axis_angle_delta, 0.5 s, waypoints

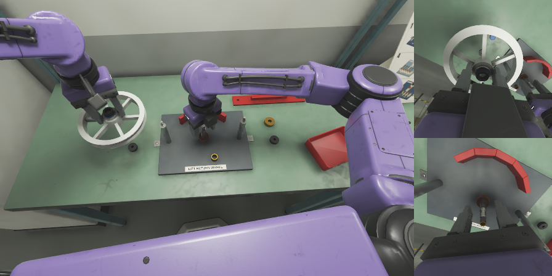R 432 -50 75, -1 0 -100, 46 -89 0, 52. L 455 193 181, 0 0 -100, 29 -96 0, 47. Base. Head -9 61. Camera 115 -10 597, 48 -8 -87, -16 -99 0

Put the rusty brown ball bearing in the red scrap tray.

right position: -0.1 0.0 -3.7; rotation: 0.41 -0.91 0.11 0.3
left position: 0.0 0.0 0.1; gripper: 3.7
base: 0.0 0.0 0.0
